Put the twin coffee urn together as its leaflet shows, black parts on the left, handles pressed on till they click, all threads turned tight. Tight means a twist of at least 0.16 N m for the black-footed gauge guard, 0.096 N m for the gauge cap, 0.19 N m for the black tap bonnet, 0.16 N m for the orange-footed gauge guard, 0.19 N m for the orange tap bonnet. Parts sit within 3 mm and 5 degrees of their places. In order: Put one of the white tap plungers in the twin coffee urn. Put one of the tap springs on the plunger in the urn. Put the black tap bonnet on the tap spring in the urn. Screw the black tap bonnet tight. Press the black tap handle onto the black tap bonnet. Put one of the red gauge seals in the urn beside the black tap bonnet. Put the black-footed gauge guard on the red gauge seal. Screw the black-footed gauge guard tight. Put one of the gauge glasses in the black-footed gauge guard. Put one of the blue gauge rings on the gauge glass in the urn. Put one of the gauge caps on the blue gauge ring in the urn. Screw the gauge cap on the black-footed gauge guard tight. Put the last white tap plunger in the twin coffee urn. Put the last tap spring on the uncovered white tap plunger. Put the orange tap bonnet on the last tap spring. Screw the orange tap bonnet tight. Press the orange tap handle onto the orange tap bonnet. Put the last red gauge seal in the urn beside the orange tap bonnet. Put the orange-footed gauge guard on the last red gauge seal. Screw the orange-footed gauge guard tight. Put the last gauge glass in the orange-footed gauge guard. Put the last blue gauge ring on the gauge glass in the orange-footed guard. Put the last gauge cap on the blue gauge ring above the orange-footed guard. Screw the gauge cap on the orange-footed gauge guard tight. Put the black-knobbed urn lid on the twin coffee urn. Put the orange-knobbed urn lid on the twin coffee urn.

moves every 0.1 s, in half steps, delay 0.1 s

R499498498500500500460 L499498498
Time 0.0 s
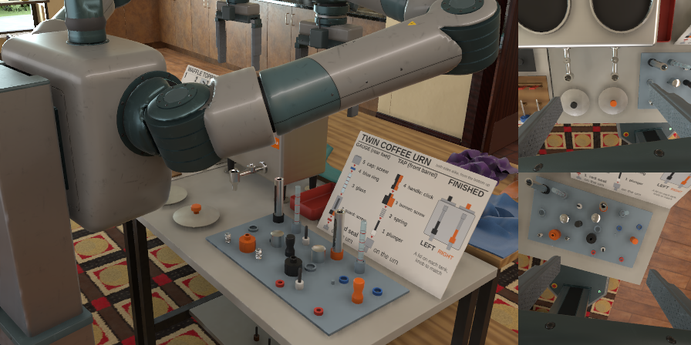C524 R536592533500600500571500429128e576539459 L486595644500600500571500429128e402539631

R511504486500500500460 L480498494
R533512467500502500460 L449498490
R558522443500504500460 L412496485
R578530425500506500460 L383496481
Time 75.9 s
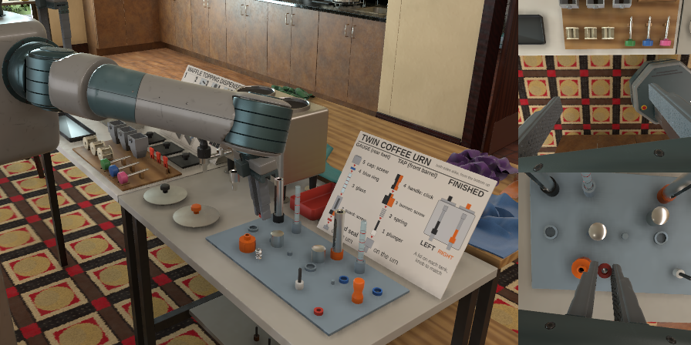C524 R503670562514599508553499415020e502580475 L338595702500600500571500430128e259558688

R457488636e534510647
R458488635502496499500e526504649
R457488638
R459488637
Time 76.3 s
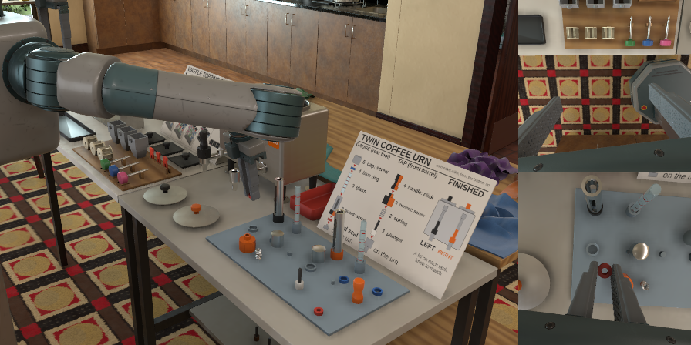C524 R496668585514599508555499416020e508582499 L338595702500600500571500430128e259558688

R457488636503496501500
R458488635
R458486635502496499500
R458486635
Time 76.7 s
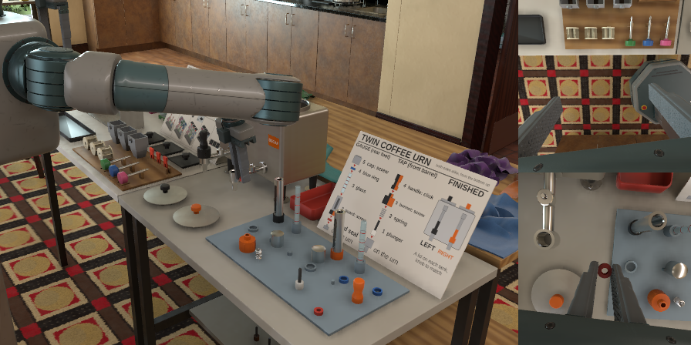C524 R488666611513599509556500417020e508584529 L338595702500600500571500430128e259558688

R458488635500496500500
R458488635
R458488635502496499500
R458488635
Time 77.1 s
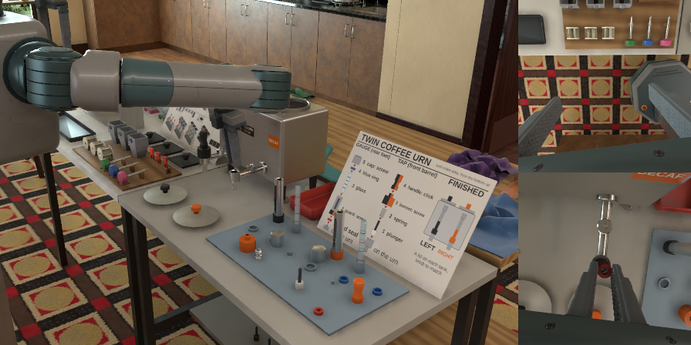C524 R482665631513599508558499418020e504584547 L337595702500600500571500430128e259558688

R458488635
R458490635502498499500
R461492632502496499500
R465500617
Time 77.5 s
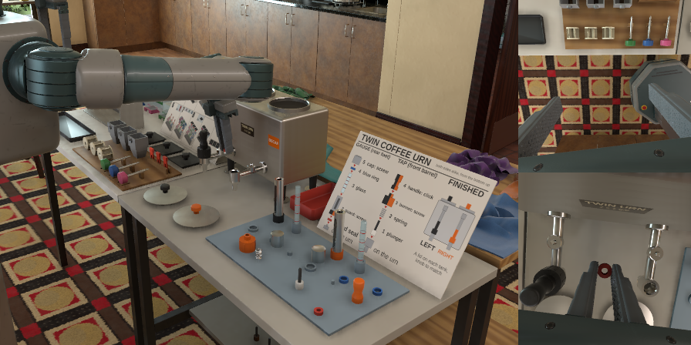C524 R475663654513599508559499419020e494584569 L337595702500600500571500430128e259558688

R471508597504496498500
R482508561
hold
R499500507
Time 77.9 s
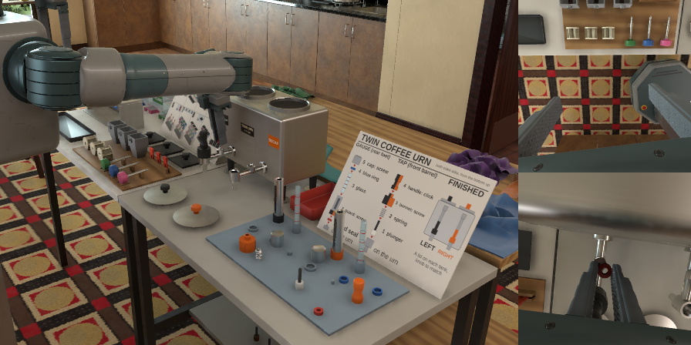C524 R470664672513599509560499420020e483585584 L337595702500600500571500430128e259558688

hold
hold
hold
hold
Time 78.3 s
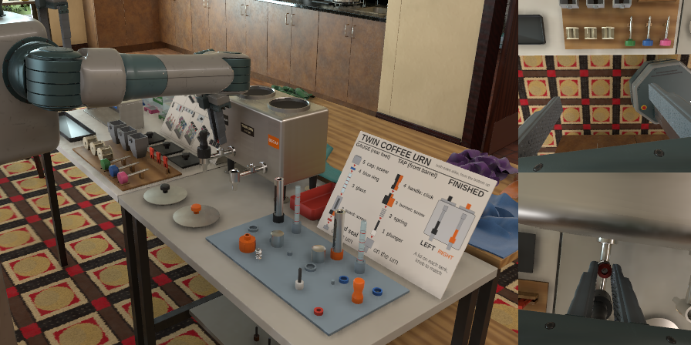C524 R470664673513599510560500420020e482586585 L338595702500600500571500430128e259558688

hold
R500498496
R502498495
hold
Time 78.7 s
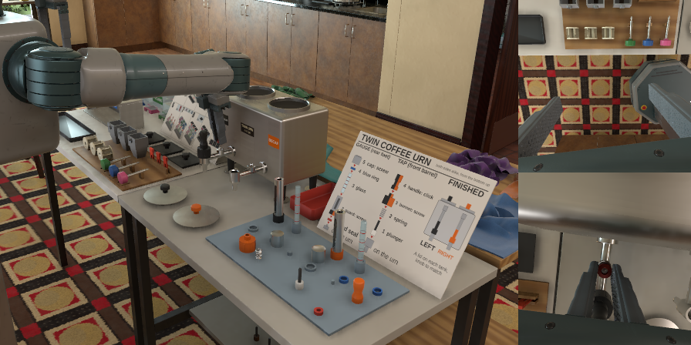C524 R470665673513599510561500420020e482586585 L337595702500600500571500430128e259558688

hold
hold
R498506496499500503500
R496512495
R496520495
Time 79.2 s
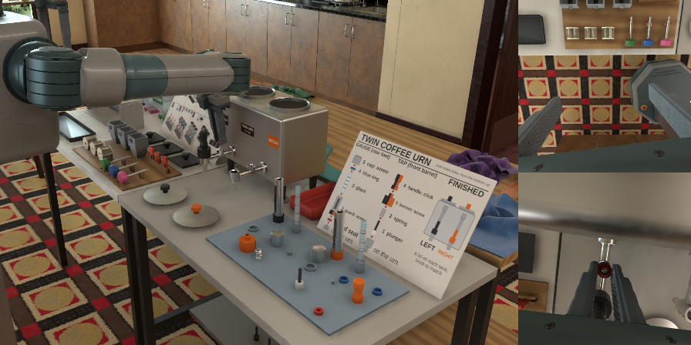C524 R470665673513599509560500420020e482586585 L337595702500600500571500430128e259558688

R496524495
R498522496
R498518496
R501512497
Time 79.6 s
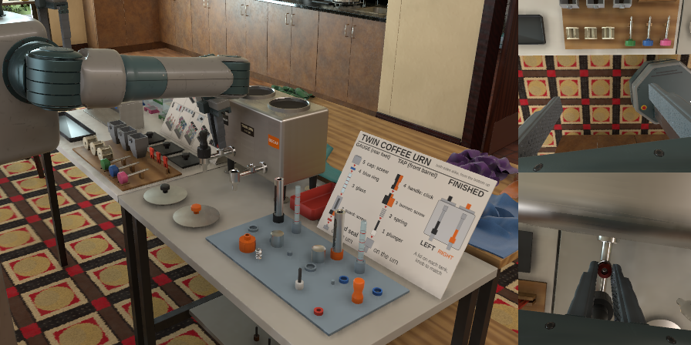C524 R469669673512599509560500420020e482588585 L337595702500600500571500430128e259558688

hold
hold
hold
R498498496500500500513
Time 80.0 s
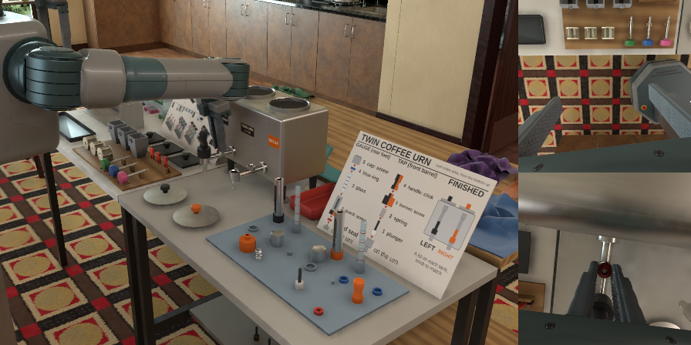C524 R469670673512599509560500420020e482589585 L337595702500600500571500430128e259558688

hold
hold
R501498497
R501492497
R502470495500498500500
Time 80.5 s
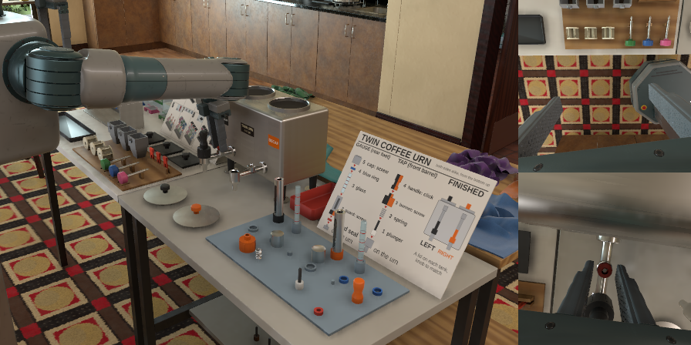C524 R469671673512599509560500420033e482589585 L337595702500600500571500430128e259558688

R506444489501496502511
R521428464497492503500
R539428436496490506500
R556450411496488506500
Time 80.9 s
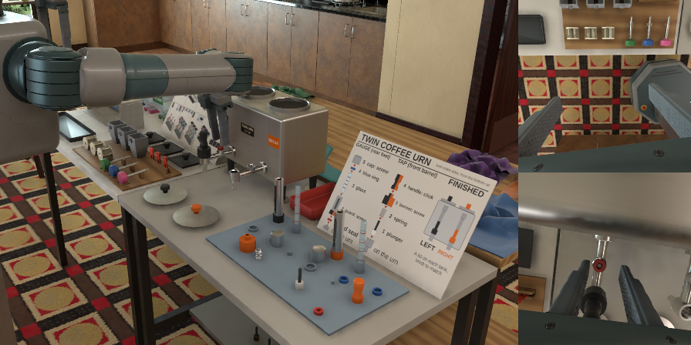C524 R472661668511599509563500423044e486583580 L337595702500600500571500430128e259558688

R566472395496488506500
R572490388496490506500
R571496386494490505500
R573498385494490505500
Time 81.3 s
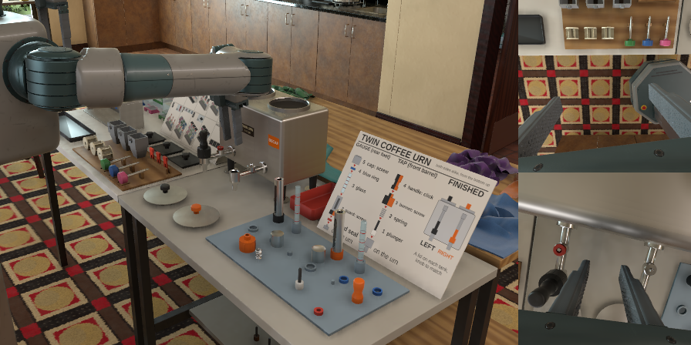C524 R484658651507599507568501427044e498581563 L338595702500600500571500430128e259558688

R571498386494490505500
R572500384495490504500
R572500384495490504500
R574500383495490504500
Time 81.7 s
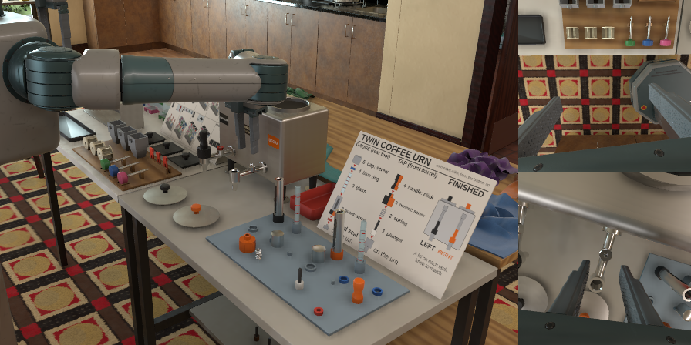C524 R496658632504600505573500431044e505581545 L337595702500600500571500430128e259558688

R573498385494490505500e523490401
R573500385494490505500e519488406
R571502391495490504500
R561510402495490504500
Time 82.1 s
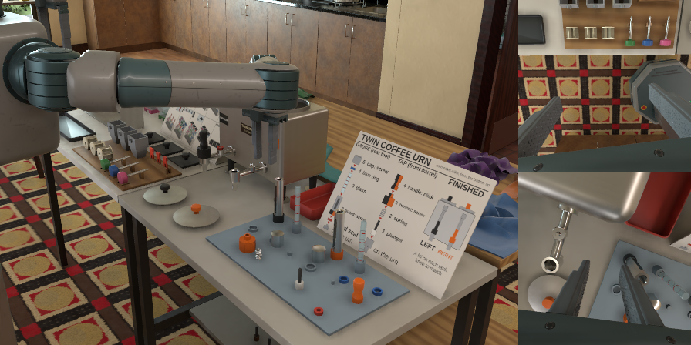C524 R508658614501600502576501436044e509579527 L337595702500600500571500430128e259558688

R549518420495490502500
R531518448
hold
hold
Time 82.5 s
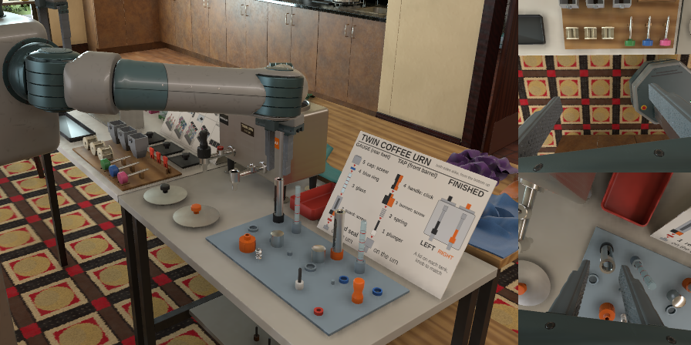C524 R515660604500600500579500439044e509580520 L338595701500600500571500430128e259558688

hold
hold
hold
R501522497
R501544497
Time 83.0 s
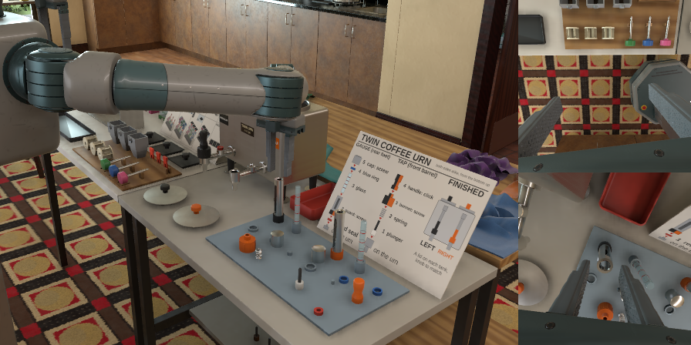C524 R515661603500600500579500439044e509580519 L338595702500600500571500430128e259558688

R500556496
R498554496
R498544496
R498534496
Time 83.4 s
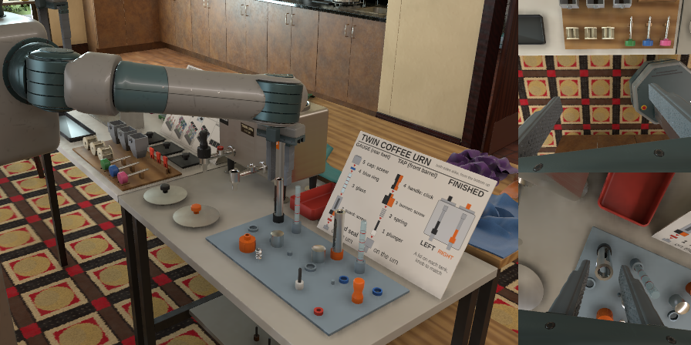C524 R515669603500600500579500439044e509584520 L338595702500600500571500430128e259558688

R501520497
R499510498
hold
R499500498
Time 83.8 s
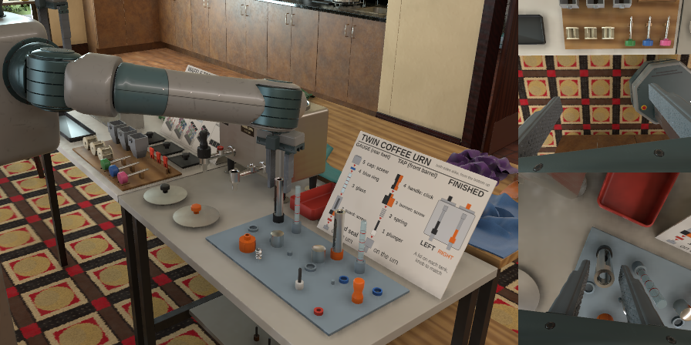C524 R515673603500600500579500439044e509586520 L338595702500600500571500430128e259558688

R499498498501500502460
R499498498501500502460
R499498498500500500471
hold
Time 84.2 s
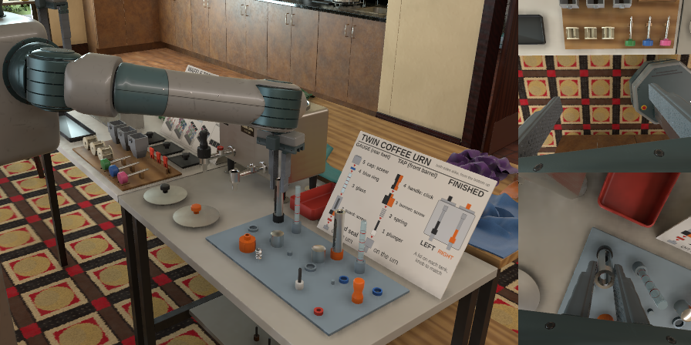C524 R515673603499600500579501439024e509586520 L338595702500600500571500430128e259558688

R499482498502500499500
R501452497
R501416497
R499386498
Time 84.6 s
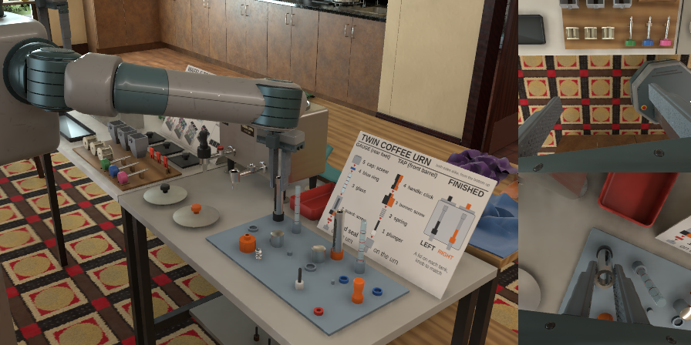C524 R515669603500600501579501439024e509584519 L338595702500600500571500430128e259558688

R491370509498498501500
R478370525e502436528
R462386552498496501500
R447410577500496500500
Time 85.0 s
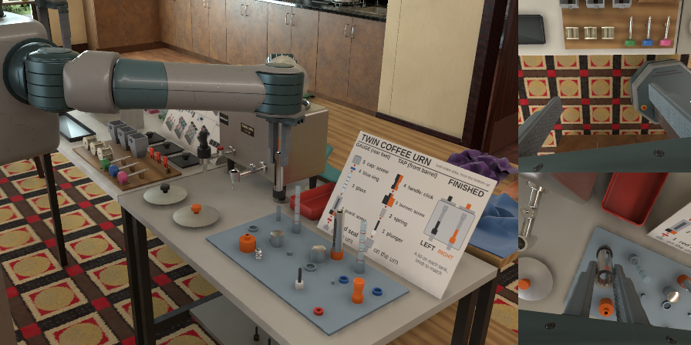C524 R514649606500600500580501439024e509574522 L338595701500600500571500430128e259558688

R436436595500496500500
R428458607500496500500
R424476614500496500500
R421486617
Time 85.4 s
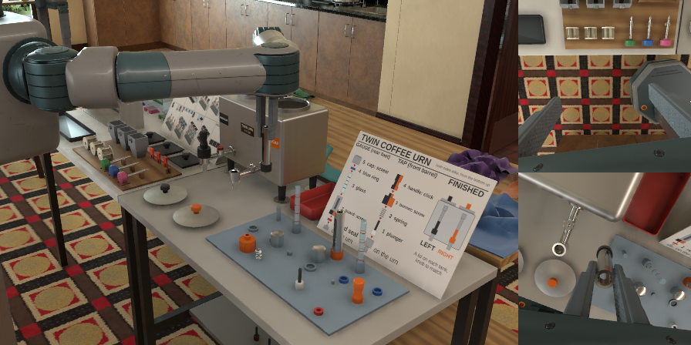C524 R505639620499600500581500441024e508570534 L338595702500600500571500430128e259558688

R421492615502496499500
R421494615502496499500
R422494614
R422494614e439492622
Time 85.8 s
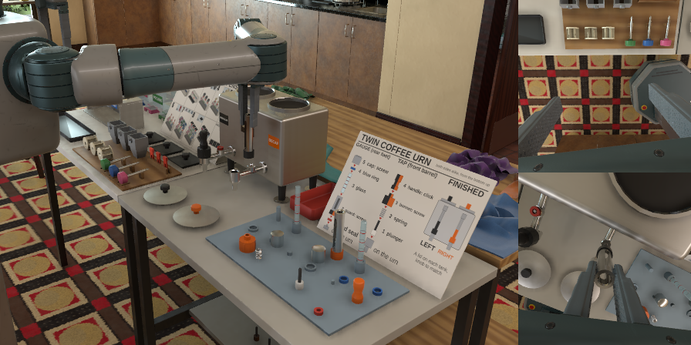C524 R492637639500600500582500443024e502570555 L337595702500600500571500430128e259558688

R422496614502498499500
R422498614502496499500
R428504607
R437512593502496499500
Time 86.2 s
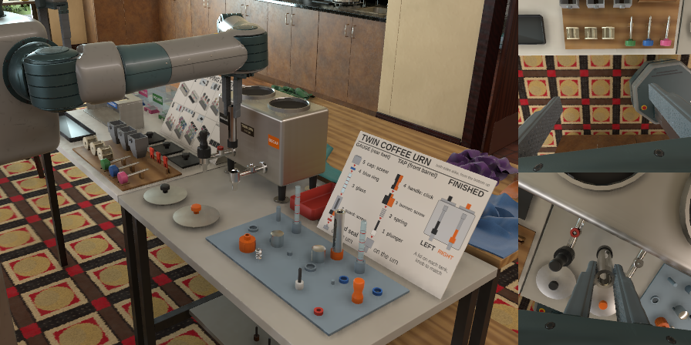C524 R477637662499600499583500444024e488569579 L337595702500600500571500430128e259558688

R454514567
R475510536
hold
hold
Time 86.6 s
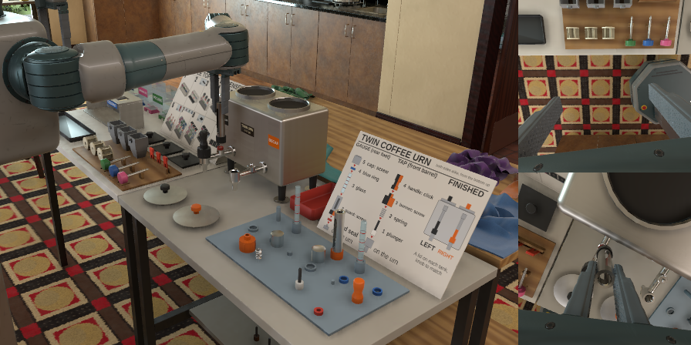C524 R470639673500600500584500446024e481570588 L337595702500600500571500430128e259558688

hold
hold
R497508497500498500500
R497516497
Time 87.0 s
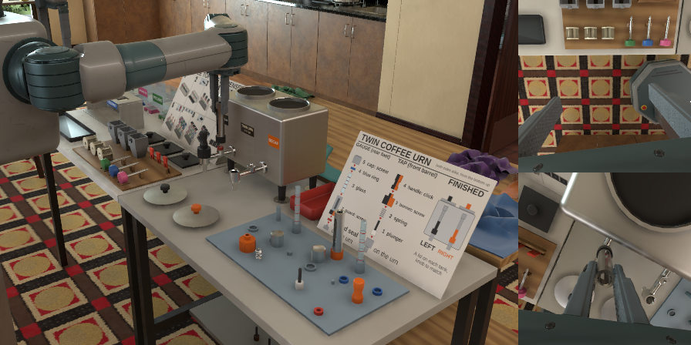C524 R470640673500600500584500446024e481570588 L338595702500600500571500430128e259558688

R497522497
R498522496
R500522496
R500520496502500499500
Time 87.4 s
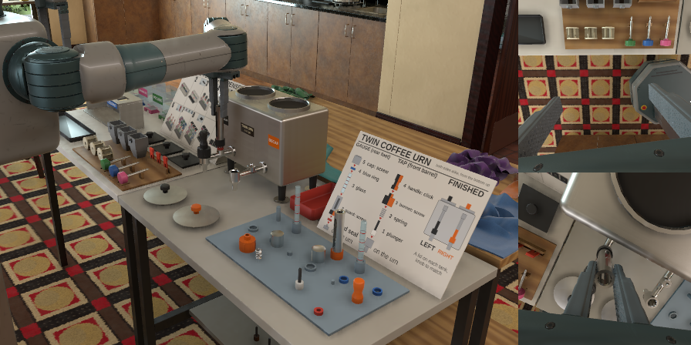C524 R469643673500600500584500446024e480573588 L337595702500600500571500430128e259558688

R500516496
R501512497
hold
R499502498
